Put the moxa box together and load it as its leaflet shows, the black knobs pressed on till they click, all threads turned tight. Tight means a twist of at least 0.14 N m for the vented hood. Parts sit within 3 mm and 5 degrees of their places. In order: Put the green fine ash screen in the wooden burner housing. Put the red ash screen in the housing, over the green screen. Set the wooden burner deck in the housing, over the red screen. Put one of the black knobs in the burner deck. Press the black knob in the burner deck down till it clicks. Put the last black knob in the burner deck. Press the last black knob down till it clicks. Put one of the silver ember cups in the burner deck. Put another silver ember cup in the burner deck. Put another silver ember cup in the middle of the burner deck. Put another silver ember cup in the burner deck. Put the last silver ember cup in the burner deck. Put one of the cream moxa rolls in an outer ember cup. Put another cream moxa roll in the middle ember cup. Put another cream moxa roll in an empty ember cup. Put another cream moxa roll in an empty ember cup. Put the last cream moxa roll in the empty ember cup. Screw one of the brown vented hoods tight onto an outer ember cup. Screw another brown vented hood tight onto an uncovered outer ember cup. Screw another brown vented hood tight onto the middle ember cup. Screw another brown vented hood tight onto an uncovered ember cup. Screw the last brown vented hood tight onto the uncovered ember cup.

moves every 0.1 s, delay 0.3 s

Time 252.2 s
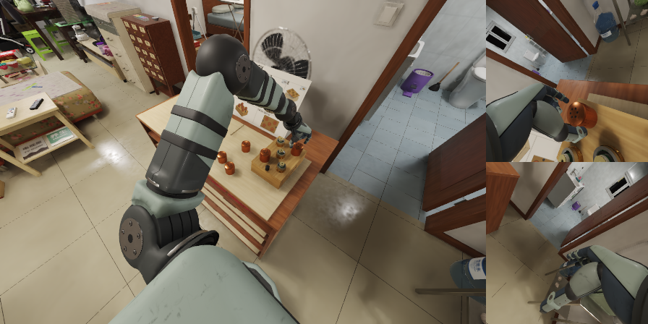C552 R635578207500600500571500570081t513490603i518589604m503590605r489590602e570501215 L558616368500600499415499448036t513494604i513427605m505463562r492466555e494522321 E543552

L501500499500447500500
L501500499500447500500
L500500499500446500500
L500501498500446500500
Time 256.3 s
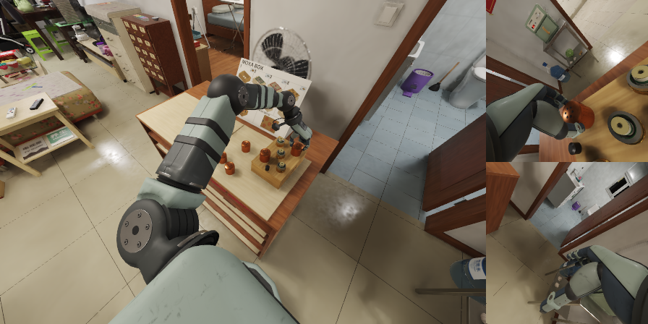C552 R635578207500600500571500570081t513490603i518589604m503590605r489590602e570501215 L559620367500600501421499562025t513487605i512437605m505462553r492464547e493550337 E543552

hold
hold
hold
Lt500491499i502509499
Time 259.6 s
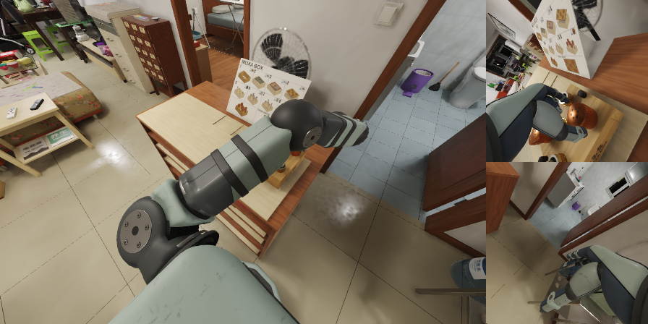C552 R635578207500600500571500570081t513490603i518589604m503590605r489590602e570501215 L558616368500600500556500417036t512494605i513427606m505463562r492467555e524542308 E543552

L497509500
L497506500t500496500i500503500
Lt500496500i500503500
L498501499t500496500i500504500
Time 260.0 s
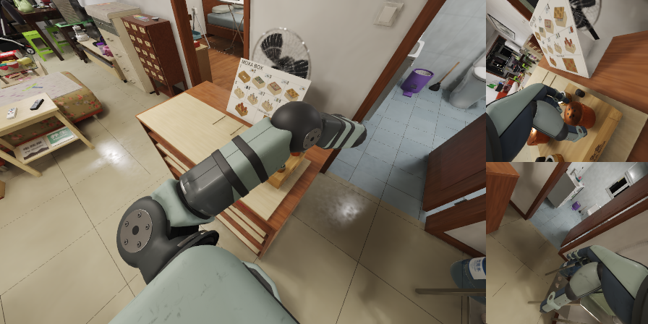C552 R635578207500600500571500570081t513490603i518589604m503590605r489590602e569501215 L558619368500600500555500417033t512492605i512430606m505463562r492467555e524543308 E543552

Lt500496500i500504500
Lt500496500i500505500
Lt500501500i500501500
L498499501500503500500t500496499i501505499m500500499
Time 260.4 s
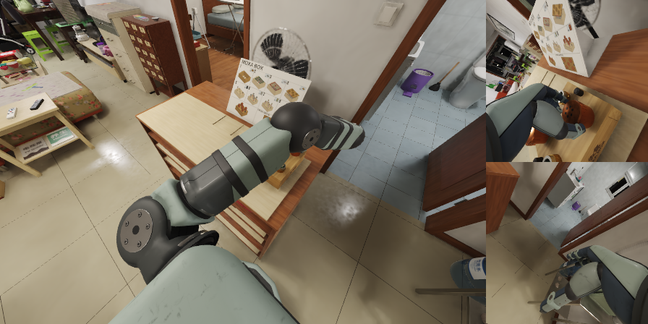C552 R635578207500600500571500570081t513490603i518589604m503590605r489590602e570501215 L558620368500600500555500417026t513488605i512434606m505463562r492467555e524544309 E543552

L498500501500520500500t500491499i501509499m500500497r500500498
L498500501500540500500t501487498i501511498
L498499500500550499500m500500497r500500497
L499499500500552499500m500500497
L499499500500552500500t500487498i502511498r500500498
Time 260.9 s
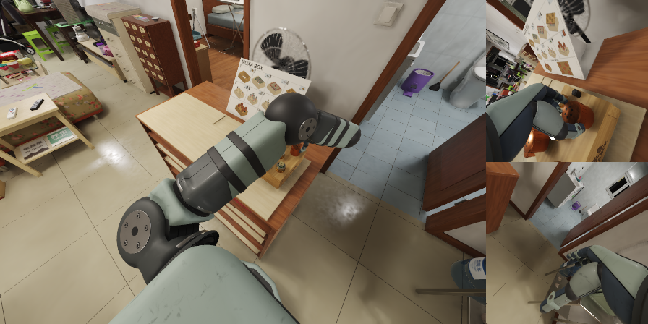C552 R635578207500600500571500570081t513490603i518589604m503590605r489590602e569501215 L557620368499600500530500405025t513488604i512436605m505463560r492466554e517535312 E543552

L499499500500552500500m500500497r500500498
L499499500500553500500t499488498r500500498
L499499500500552500500i501512498m500500498r500500498
L499500500500552500500m500500498r500500498
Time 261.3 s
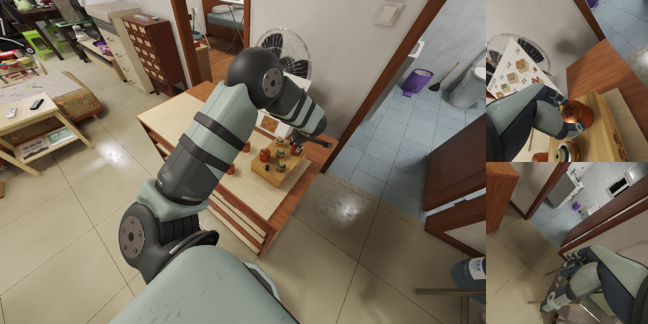C552 R635578207500600500571500570081t513490603i518589604m503590605r489590602e570501215 L558620368500600500457500410025t514487604i513435605m505463557r492466551e501525319 E543552

L499500500500552500500
L499499500500553500500
L499499500500552500500m500499499r500499499
L499500500500552500500t500490499i502511499
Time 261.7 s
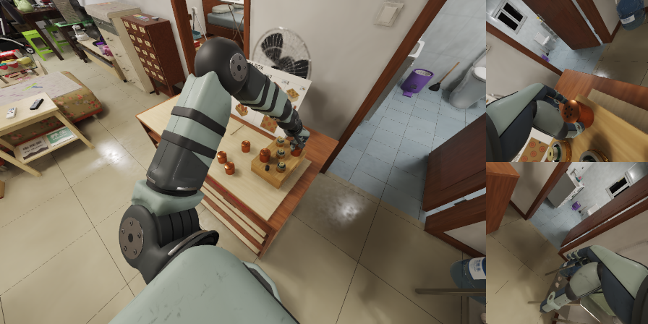C552 R635578207500600500571500570081t513490603i518589604m503590605r489590602e570501215 L558620368500600500407500463025t513486604i512435605m506463554r492466549e489527328 E543552

L499500499500552500500t500489498i502512498m500499499
L500500498500553500500t499488498r500499499
L499500499500549501500t500488498i501512498e518559510
L497500499500530501500t500489499i501510499r499499499
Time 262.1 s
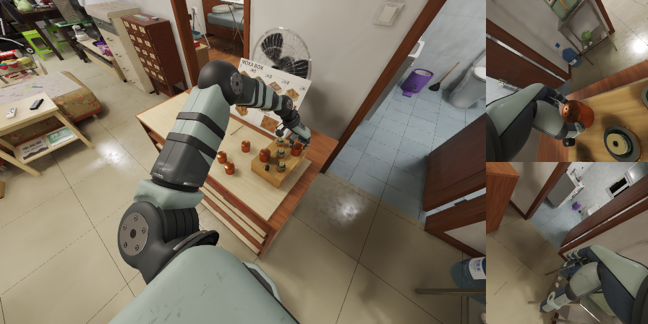C552 R635578207500600500571500570081t513490603i518589604m503590605r489590602e570501215 L559620368500600500407500536025t513487604i513435605m505462553r492466548e490541335 E543552

L497499498499511500500t500488498i501512498
Lt499489498r500499500
Lt500491499i501511498
Lt500494499i501507499
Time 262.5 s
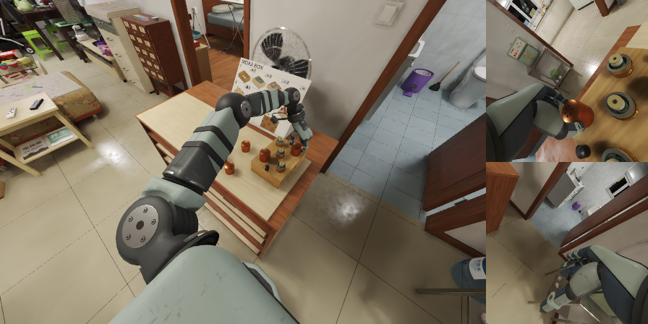C552 R635578207500600500571500570081t513490603i518589604m503590605r489590602e569501215 L558620368500600500433500574025t513486604i513435605m505462553r491464547e494556338 E543552

L499499499t500498500i500502500
Lt501500500i501500500r499501500
Lt500501500i500499500
Lt500501500
L499498499t500501500
L499497499500499500500t500503500i500498500
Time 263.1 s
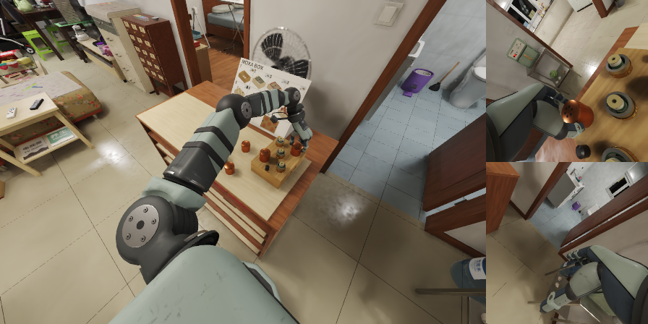C552 R635578207500600500571500570081t513490603i518589604m503590605r489590602e570501215 L558620368500600500433500574028t513488604i513433605m505462553r491465547e494556338 E543552

L498492498500492500500t500506500i500494500m500501503r501501502
L498488498500482500500m500501506r501501504
L499489499500467499500i500497500m500502506r501500506
L500495499500454499500m500500505r500501505
L498498499500447500500m500500504r500501504
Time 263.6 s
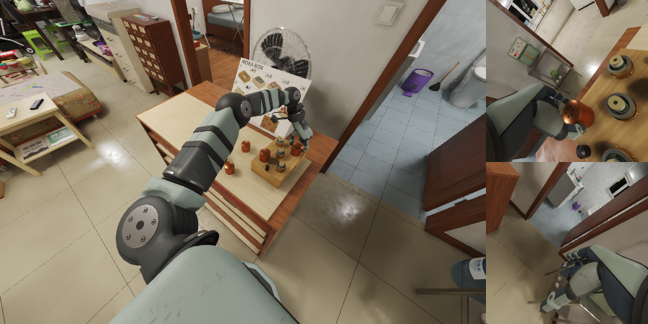C552 R635578207500600500571500570081t513490603i518589604m503590605r489590602e570501215 L558618368499600500427500569033t513492604i513429605m505463554r491465548e492550337 E543552

L498499499500445500500
L499499500501445500500r500500502
L500499500501446500500
L500499499501446500500
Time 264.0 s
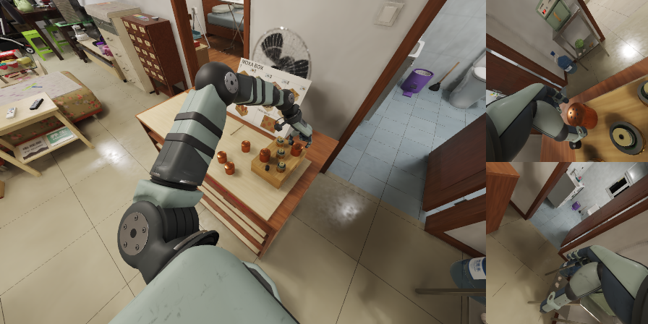C552 R635578207500600500571500570081t513490603i518589604m503590605r489590602e570501215 L558616368500600499400500509036t513494604i513427605m505464561r492466554e485532332 E543552

L500499499500445499500
L500499499500445499500
L501499499500446500500
L501499499500446500500
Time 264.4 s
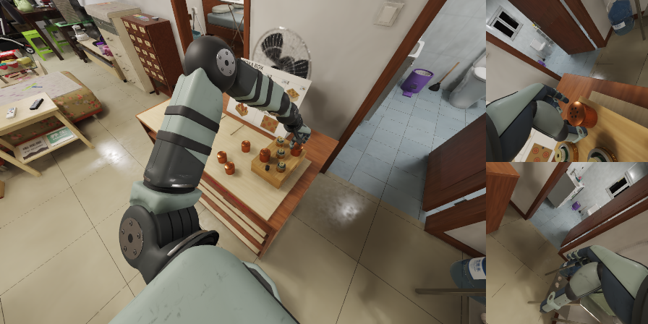C552 R635578207500600500571500570081t513490603i518589604m503590605r489590602e570501215 L558616368499600499423499436036t513494604i513427605m505464562r492466556e491524324 E543552

L501500499500445500500
L500501499500444500500
L499501498500448500500
L500501497500467500500
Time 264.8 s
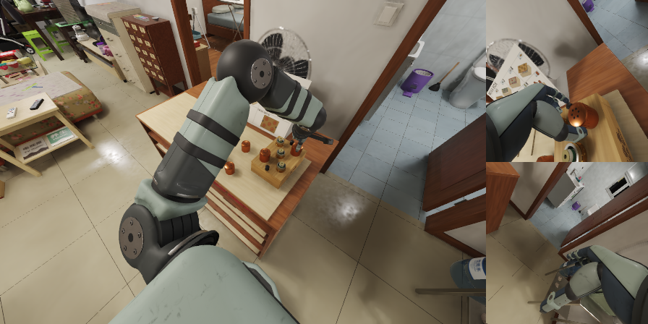C552 R635578207500600500571500570081t513490603i518589604m503590605r489590602e570501215 L558616368500600500490500400036t513494604i513427605m505464562r492466556e508528316 E543552

hold
hold
hold
L498504499499500499500t500498500i500502500
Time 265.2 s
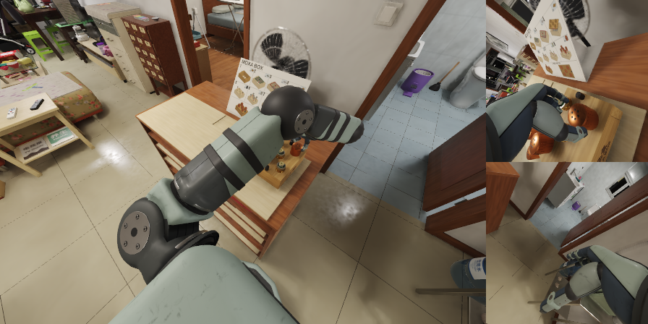C552 R635578207500600500571500570081t513490603i518589604m503590605r489590602e569501215 L558616368500600500548501412036t513494604i513427605m505464562r492466556e520540310 E543552

L499509499t500495500i500505500
L499510500t500495500i500505500
L498507500t500495500i500505500
Lt500496500i500505500
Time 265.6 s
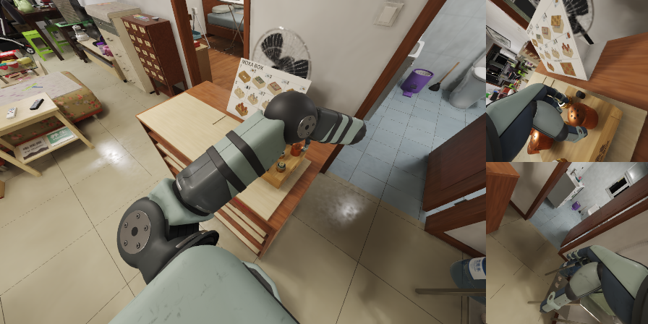C552 R635578207500600500571500570081t513490603i518589604m503590605r489590602e570501215 L558617368500600500548499412035t513493604i513428605m505464562r492466556e521540311 E543552

Lt500496500i500505500
Lt499500500i500501500
Lt500491499i501510499m500500499r500500499
Lt501481497i502519496m500500497r500500497
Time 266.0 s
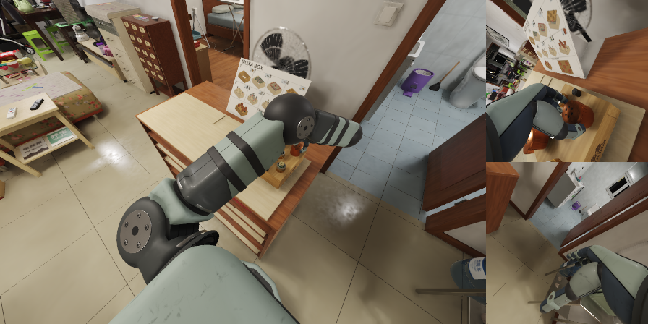C552 R635578207500600500571500570081t513490603i518589604m503590605r489590602e569501215 L558620368500600500548499412027t513488604i513434605m505464562r492466556e521541311 E543552

Lt502474494i503525493
Lm500500497r500500498
L498500500500504500500t501473493i503526492m500500497r500500498
L498500501500523501500r500500498
L499501501501544500500m500500497r500500498
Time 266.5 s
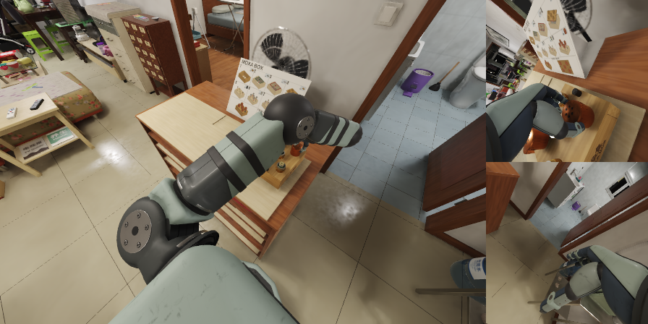C552 R635578207500600500571500570081t513490603i518589604m503590605r489590602e569501215 L558620368500600499548499412024t513486604i512436605m505463558r492466553e521541311 E543552

L499501500500555499500
L499501500500557499500m500500498r500500498
L499501500500558500500
L499501500500558500500m500499498r500499498
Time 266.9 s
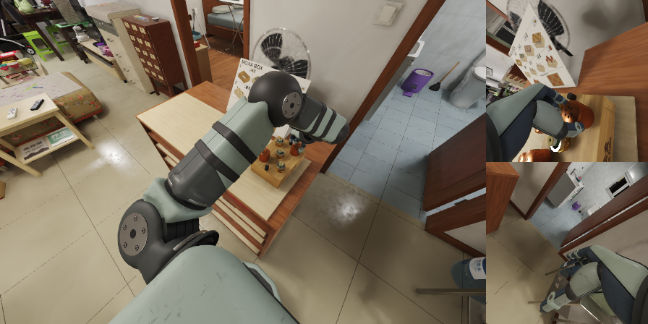C552 R635578207500600500571500570081t513490603i518589604m503590605r489590602e569501216 L558620368500600500498500400023t513486605i511436605m506463555r492466550e509530317 E543552

L499501500500558500500
L499501500500558500500
L499502499500558500500
L500502499500559500500r500499499
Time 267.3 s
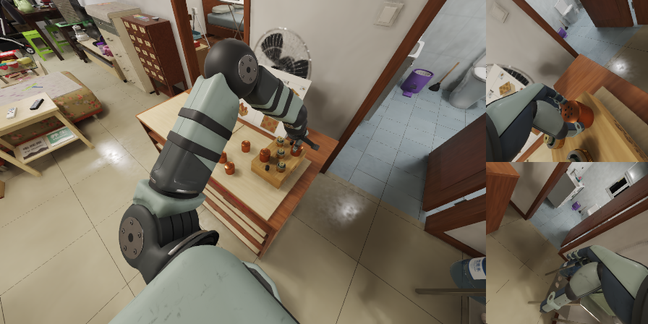C552 R635578207500600500571500570081t513490603i518589604m503590605r489590602e570501215 L558620368499600499419499441024t513486605i511436605m506463553r492465548e492526325 E543552

L500503499500559500500
L500503497500559500500t497473493r500499499
L499503496500557500500
L498503496500554501500t494476493e520560511
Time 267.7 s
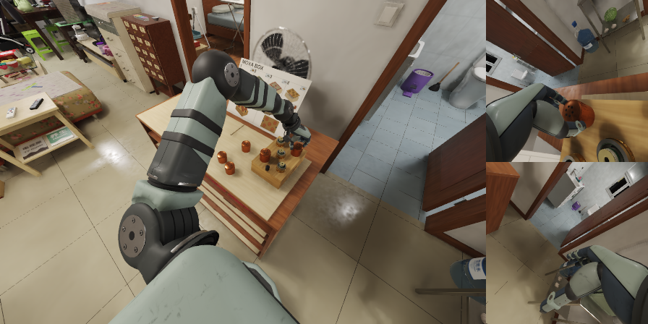C552 R635578207500600500571500570081t513490603i518589604m503590605r489590602e570501215 L559620368499600500400499510023t517485605i511437605m506462553r492465547e488535333 E543552

L495502497500536501500t499481494i504524493
L494500498499515501500t505485495i504520494
Lt504491497
Lt503491497i501512495
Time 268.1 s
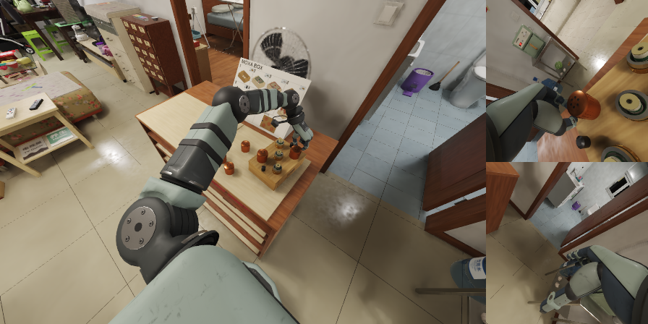C552 R635578207500600500571500570081t513490603i518589604m503590605r489590602e569501215 L559621367500600500431500572000t510465600i514454601m506463553r492464547e493555337 E543552

Lt503490496i499512494
Lt501511505i494488504m500501507r500502506
L498499499500500500500t501508505i496492504m500501510r500502509
Lt502503504i499496503
